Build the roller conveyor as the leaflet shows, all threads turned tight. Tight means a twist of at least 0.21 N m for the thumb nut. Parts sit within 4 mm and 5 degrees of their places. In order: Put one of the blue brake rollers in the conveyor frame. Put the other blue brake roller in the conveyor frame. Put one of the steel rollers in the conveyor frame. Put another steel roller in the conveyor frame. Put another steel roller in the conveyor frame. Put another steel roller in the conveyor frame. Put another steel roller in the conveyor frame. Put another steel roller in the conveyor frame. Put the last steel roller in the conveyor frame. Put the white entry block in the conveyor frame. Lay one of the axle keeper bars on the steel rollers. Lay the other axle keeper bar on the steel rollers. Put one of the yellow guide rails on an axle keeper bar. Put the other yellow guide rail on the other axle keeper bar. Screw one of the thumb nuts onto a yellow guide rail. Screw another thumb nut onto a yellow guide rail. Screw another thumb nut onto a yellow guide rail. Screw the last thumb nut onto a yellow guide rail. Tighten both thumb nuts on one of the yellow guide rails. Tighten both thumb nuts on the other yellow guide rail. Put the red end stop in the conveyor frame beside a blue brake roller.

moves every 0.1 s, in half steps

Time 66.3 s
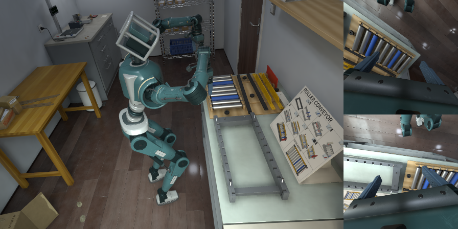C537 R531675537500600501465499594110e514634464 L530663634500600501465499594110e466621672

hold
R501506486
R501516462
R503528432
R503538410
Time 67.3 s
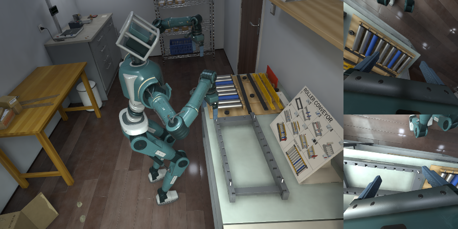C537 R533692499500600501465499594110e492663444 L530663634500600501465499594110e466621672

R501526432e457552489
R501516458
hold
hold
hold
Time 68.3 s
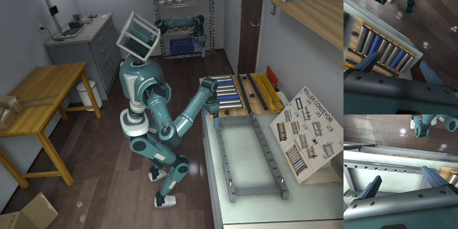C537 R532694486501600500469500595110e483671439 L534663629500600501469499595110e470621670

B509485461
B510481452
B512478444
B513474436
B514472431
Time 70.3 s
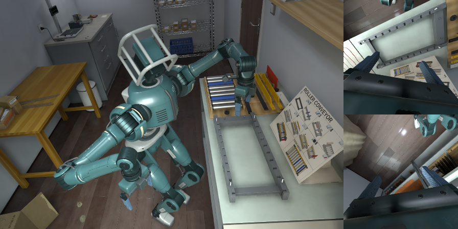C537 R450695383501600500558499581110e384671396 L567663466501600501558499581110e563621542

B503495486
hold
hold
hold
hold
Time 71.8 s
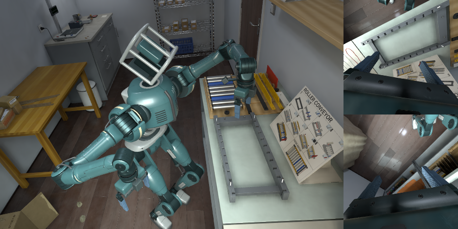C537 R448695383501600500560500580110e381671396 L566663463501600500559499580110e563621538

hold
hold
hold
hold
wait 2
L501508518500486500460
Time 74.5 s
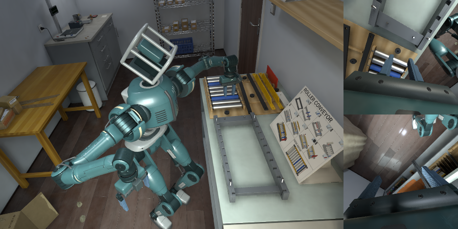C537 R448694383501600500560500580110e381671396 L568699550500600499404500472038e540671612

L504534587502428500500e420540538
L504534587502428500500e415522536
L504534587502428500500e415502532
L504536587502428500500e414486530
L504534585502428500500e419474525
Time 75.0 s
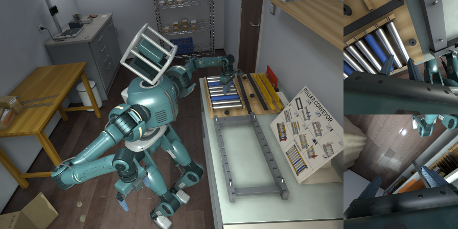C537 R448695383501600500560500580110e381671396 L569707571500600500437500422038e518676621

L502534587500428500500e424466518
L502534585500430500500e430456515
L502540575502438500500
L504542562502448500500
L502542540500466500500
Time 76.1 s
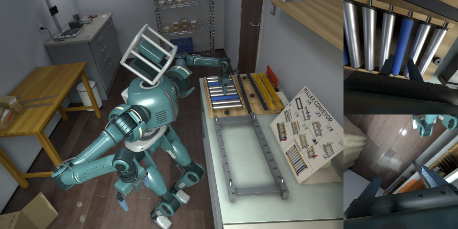C537 R448694383501600500560500580110e381671396 L569722594500600500499500400038e500669625

L504520501
L507542503502500500500e508506499
L505554503e504510499
L504554501
L502546502
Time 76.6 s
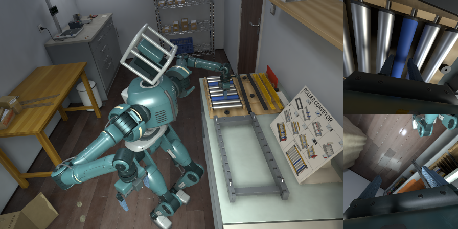C537 R448695383501600500560500580110e381671396 L571734595500600501499501400038e502670625

L500534500
L500516500
L500504500
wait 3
L500500500500500500462
hold
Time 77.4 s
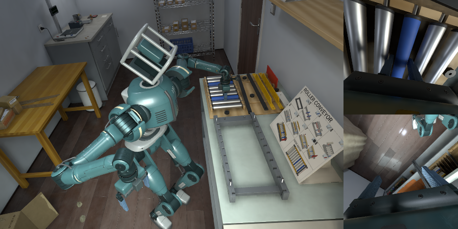C537 R448695383501600500560500580110e381671396 L571737595500600501499501400037e502670625

hold
hold
L500486500
L500462500
L501432496e494498501
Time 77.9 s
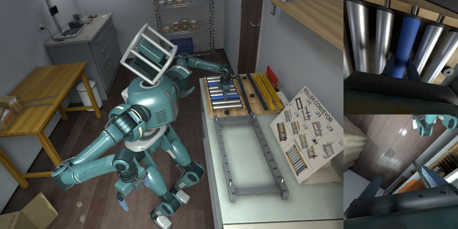C537 R448694383501600500560500580110e381671396 L571733595501600501499501400031e502669625

L499408486e504498499
L500412457e524500498
L501438416
L503468387
L503488375
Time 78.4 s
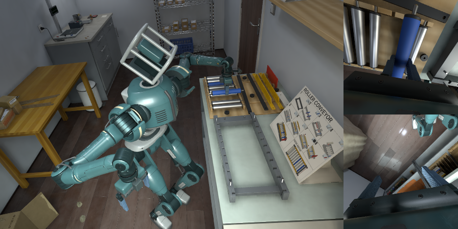C537 R448694383501600500560500580110e381671396 L571716580501600502499502400031e510668624

L502498371e603488474
L502500371e611490463
L502498371e617486449
L502498371e617482439
L503500373500500502500
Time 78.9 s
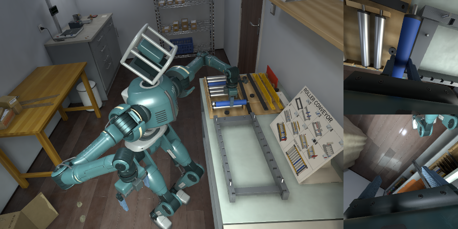C537 R448694383501600500560500580110e381671396 L571715549501600501499501400031e540664613

L503500373
L504498371
L504498369e590480393
L502498371
L504496371
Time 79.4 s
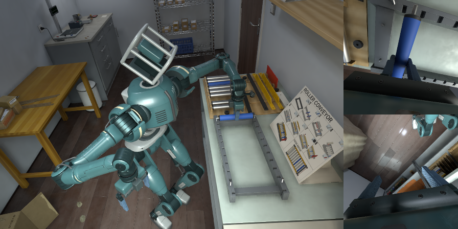C537 R448694383501600500560500580110e381671396 L572716511500600502499502400031e566659585

L503498373
L504498371
L504498371
L504498371
L505498373
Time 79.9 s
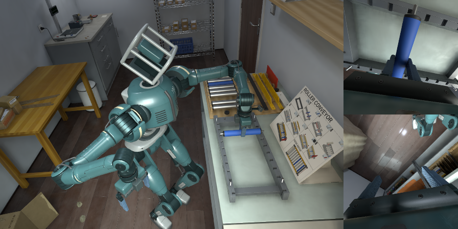C537 R448695383501600500560500580110e381671396 L572716481500600502499502400031e576658552

L504498371
L504498371e483492377
L504498371
L506498371
L506498371
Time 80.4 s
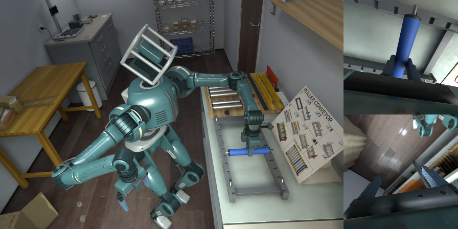C537 R448694383501600500560500580110e381671396 L573716443499600502499502400031e570658518

L506504381
L505514399
L504524426498500498500
L506530458
L507528482
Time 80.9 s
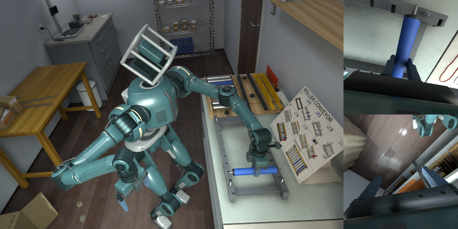C537 R448695383501600500560500580110e381671396 L573721420500600501499501400031e553663492

hold
L502504502
hold
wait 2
L500498500
hold
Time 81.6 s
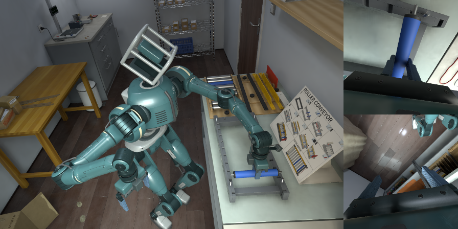C537 R448695383501600500560500580110e381671396 L574723420500600501499501400031e552664491

L500506500
L498520500498500500500
L496532501
L496536501
L498534500
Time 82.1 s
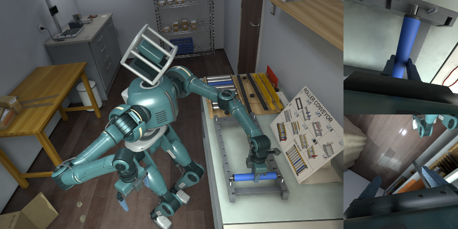C537 R448695383501600500560500580110e381671396 L573730420500600500499500400031e553667492

L498526500
L500516500
hold
L500502500
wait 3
L500502500500500500510
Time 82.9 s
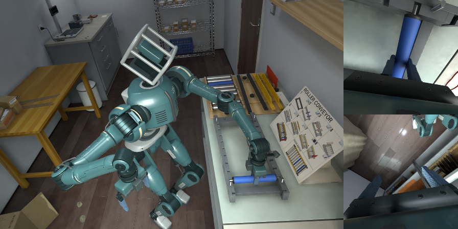C537 R448695383501600500560500580110e381671396 L573733420500600500499500400031e553669492

L500502500500500500508
hold
hold
L500488500
L500462500
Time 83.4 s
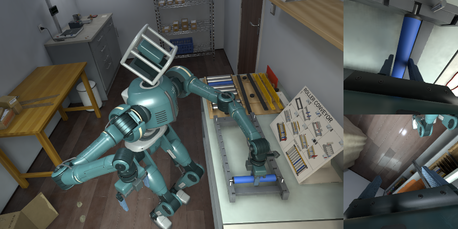C537 R448695383501600500560500580110e381671396 L573733420500600500499500400039e553669492

L500438512
L499422537
L500432567
L500460596
L497488615
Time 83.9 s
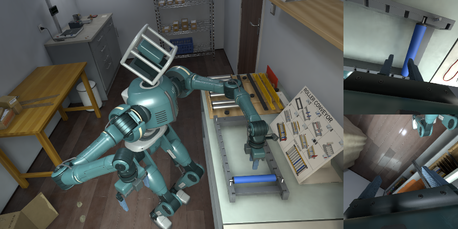C537 R448695383501600500560500580110e381671396 L573717432501600500499500400039e565659508

L497498627502500502500
L499500633
L499502633
L498502631
L499502633
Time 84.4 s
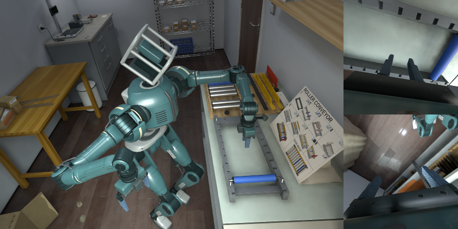C537 R448695383501600500560500580110e381671396 L573716466501600500499500400039e576658541

L499502635
L497502633
L496502631
L499500633e460504632
L499500635e446502626
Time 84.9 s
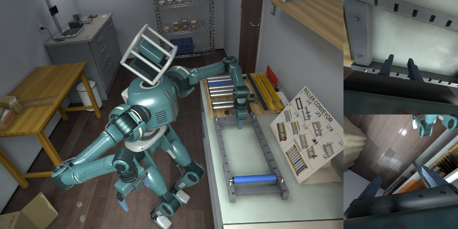C537 R448694383501600500560500580110e381671396 L572716500501600500499500400039e571660576

L499502633
L498504631
L499502633
L498500631
L498500629
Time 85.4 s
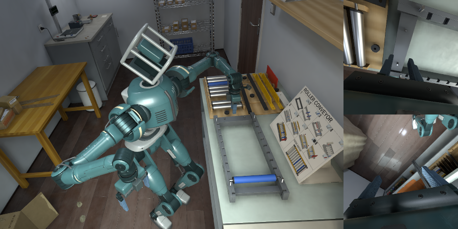C537 R448695383501600500560500580110e381671396 L572716535500600500499500400039e548663607

L498502629
L498502629500500500500e380524563
L500500628
L500500630
L498502631502500500500
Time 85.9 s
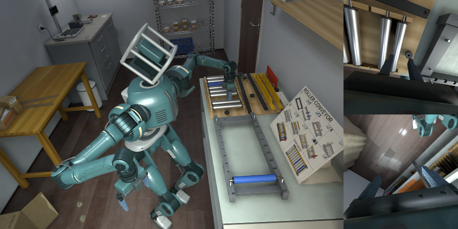C537 R448694383501600500560500580110e381671396 L572716566500600500499500400039e518667622

L498500629e413512514
L498500631
L500500628
L500500628502500498500e449504501
L500500630e465502500
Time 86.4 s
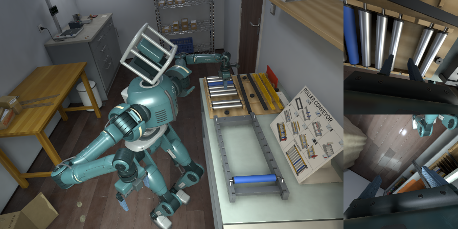C537 R448695383501600500560500580110e381671396 L571716604500600501499501400039e499669625

L500500630e478498500
L500500628e490496500
L501504624e500494500
L500512610e508496500
L502518585e512502500
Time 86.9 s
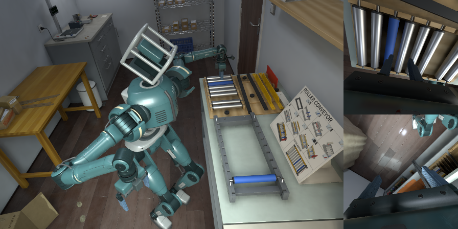C537 R448694383501600500560500580110e381671396 L571717637500600500500500400039e496668625

L502526555
L503528528
L502518510
hold
hold
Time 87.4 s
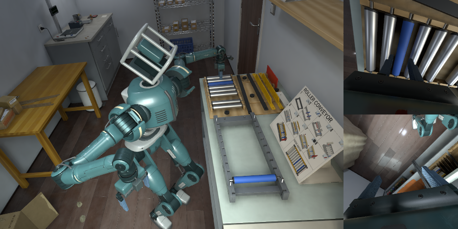C537 R448695383501600500560500580110e381671396 L571722645500600501499501400039e498669625

hold
hold
L502520498
L502542498
L502554498
L502554500e502520498
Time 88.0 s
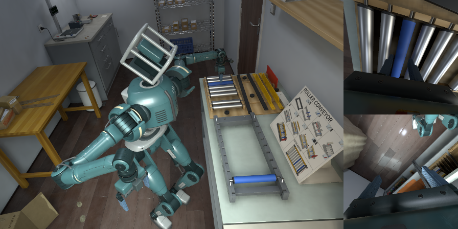C537 R448694383501600500560500580110e381671396 L571729645500600501499501400039e498671624

L500544500
L500532500502502500500
L500516500
L500506498
hold
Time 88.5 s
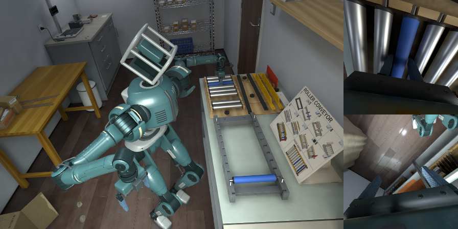C537 R448694383501600500560500580110e381671396 L571736645501600502498502400039e498673624

L500500500
hold
hold
hold
L500500500500500500461
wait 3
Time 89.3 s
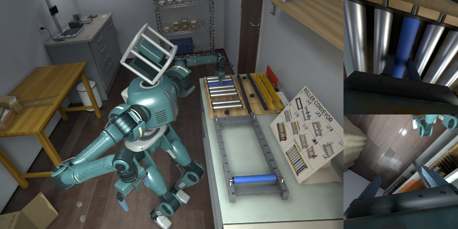C537 R448695383501600500560500580110e381671396 L571736645501600502498502400031e498673624

hold
hold
L500486500
L500462500
L501434496e494484501
L499408486e492480501
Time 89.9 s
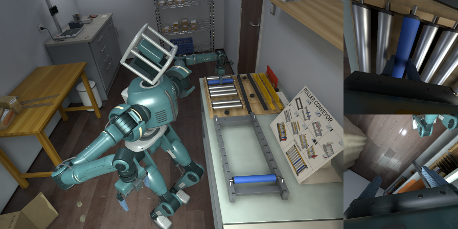C537 R448694383501600500560500580110e381671396 L571729644501600502498502400031e498671624

L500410459e492480501
L501436418e494488501
L501468388
L501488376
L501498374e512502500
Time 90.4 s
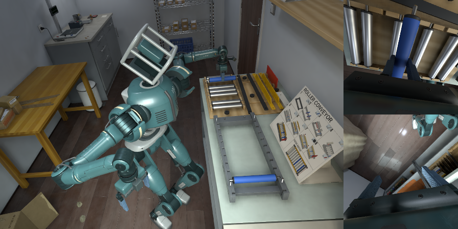C537 R448695383501600500560500580110e381671396 L571715623501600503499503400031e496668625

L502502371e524506499
L502500371e533502500
L504500369e547498499
L502500369498500502500e560502497
L502500369
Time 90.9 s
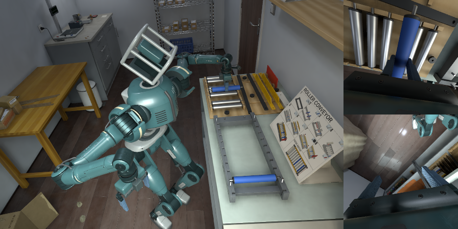C537 R448694383501600500560500580110e381671396 L572715589501600502499502400031e506669624

L504500371
L503502373
L502500371
L501498374
L502498371
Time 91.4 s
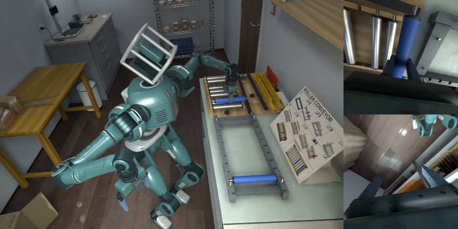C537 R448695383501600500560500580110e381671396 L572715555501600502499502400031e531665618

L502498371
L503498373
L503498375
L503500373e593486397
L502500371e584484386
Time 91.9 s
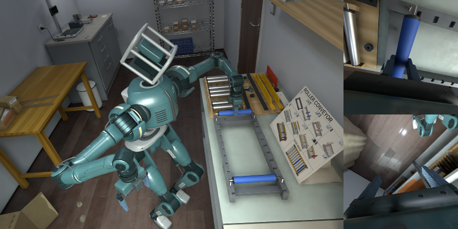C537 R448694383501600500560500580110e381670396 L573716525501600501499501400031e560661595

L504498371e572484385
L503498373e558486377
L503498373
L503498373
L503498373
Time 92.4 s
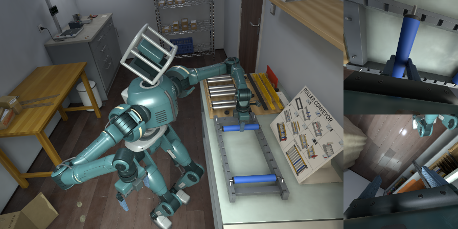C537 R448694383501600500560500580110e381671396 L573716487501600501499501400031e575658562

L503500373498500498500
L502504382
L503514400
L505522428
L504530458
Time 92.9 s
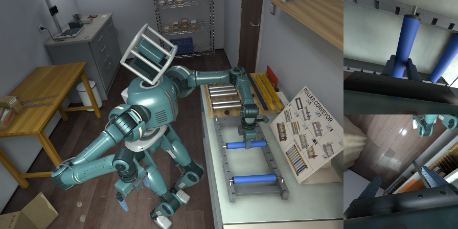C537 R448695383501600500560500580110e381671396 L573719459501600501499501400031e575660534

L503524483
L501512496
hold
hold
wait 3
L500514502
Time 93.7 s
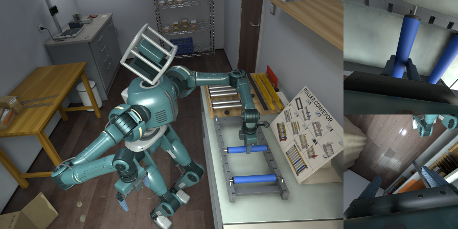C537 R448695383501600500560500580110e381671396 L574722457501600500499500400031e575661532

L500530502
L500540502
L500536500
L498530500500498498500
L500520500
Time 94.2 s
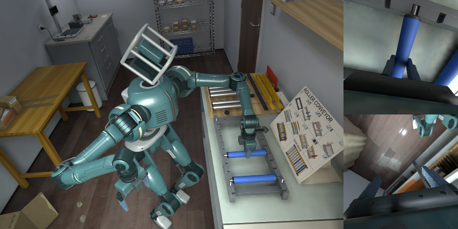C537 R448695383501600500560500580110e381671396 L574731457502600500499500400031e575666532

L498510500500500500500
hold
hold
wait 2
L500502502500500500510
L500502502500500500508
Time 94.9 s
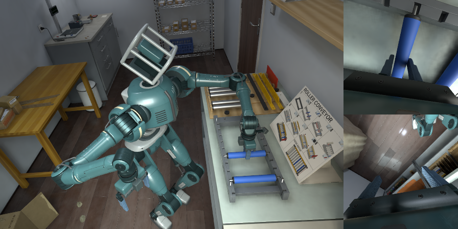C537 R448695383501600500560500580110e381671396 L573732457502600500499500400039e575666532

hold
hold
L500486498
L500462498
L498438513
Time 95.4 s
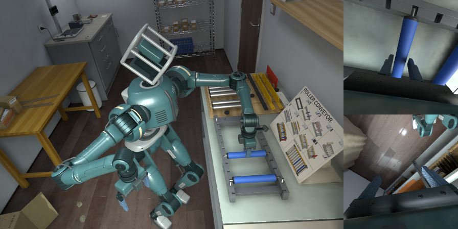C537 R448695383501600500560500580110e381671396 L573727457502600500499500400039e575665532

L499424537e506456542
L499434571
L497464602
L497490623
L495498627
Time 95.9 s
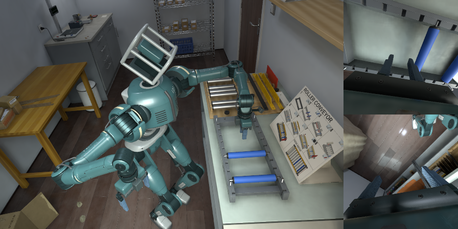C537 R448695383501600500560500580110e381671396 L573716481502600500499500400039e576658553

L496500629
L496502631502500502500
L496502631
L496502629
L495502627
